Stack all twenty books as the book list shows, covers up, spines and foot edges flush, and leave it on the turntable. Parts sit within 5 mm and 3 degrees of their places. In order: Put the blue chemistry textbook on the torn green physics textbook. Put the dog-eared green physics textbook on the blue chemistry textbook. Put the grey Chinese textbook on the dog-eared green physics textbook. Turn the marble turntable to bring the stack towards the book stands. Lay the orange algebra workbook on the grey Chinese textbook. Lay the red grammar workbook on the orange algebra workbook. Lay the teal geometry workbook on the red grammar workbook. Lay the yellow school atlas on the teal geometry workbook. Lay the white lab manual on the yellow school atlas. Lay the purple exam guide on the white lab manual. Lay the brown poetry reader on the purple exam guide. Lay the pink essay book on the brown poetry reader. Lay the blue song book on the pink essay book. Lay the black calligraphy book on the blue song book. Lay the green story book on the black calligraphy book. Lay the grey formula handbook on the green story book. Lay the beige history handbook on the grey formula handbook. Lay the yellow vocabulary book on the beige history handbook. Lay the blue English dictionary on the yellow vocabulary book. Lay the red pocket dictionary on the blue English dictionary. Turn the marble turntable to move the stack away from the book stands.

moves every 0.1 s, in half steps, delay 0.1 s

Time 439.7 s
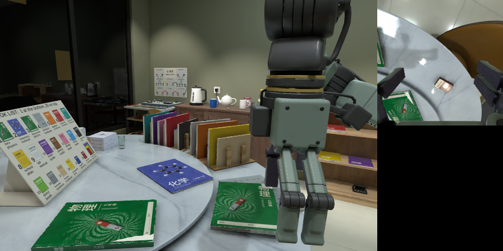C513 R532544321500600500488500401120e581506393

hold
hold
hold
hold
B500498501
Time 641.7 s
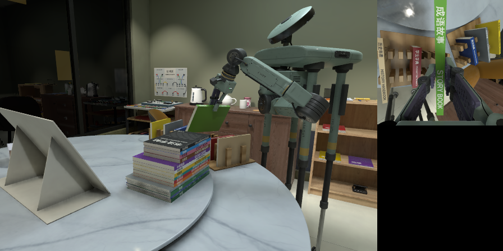C513 R531538525465588533449452572015e622533482

R500488402528490526500
R497488402528490526500
R493490404528488526500
R492490405528488526500
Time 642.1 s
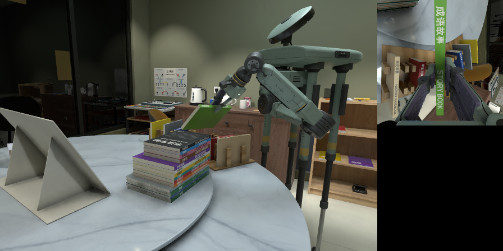C513 R531536505447572545455431557015e631549484

R489494404528488526500
R488500406526490527500
R485508406526488527500
R482516407528488526500
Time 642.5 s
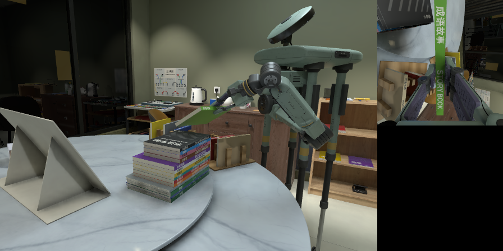C513 R529535485432551553466414539015e632561486

R477520408528488526500
R477520410528490526500
R475518411528490526500
R473518417525490525500
